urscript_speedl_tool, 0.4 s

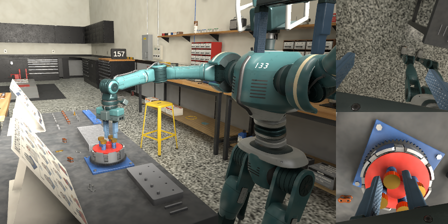R -237 362 1068, 0 100 -1, 92 0 -40, 31. L 206 -6 477, 0 100 0, -46 0 89, 110. Base. Camera 1355, 0 23 97, 100 -1 0

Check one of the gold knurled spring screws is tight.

speedl(in_tool([0.000, 0.000, -0.031, 0.00, 0.00, -0.56]), a=5) # right
rq_move(182) # right
speedl(in_tool([0.000, 0.000, 0.000, 0.00, 0.00, 0.00]), a=5) # left
rq_move(0) # left
set_base([0.000, 0.000, 0.000])
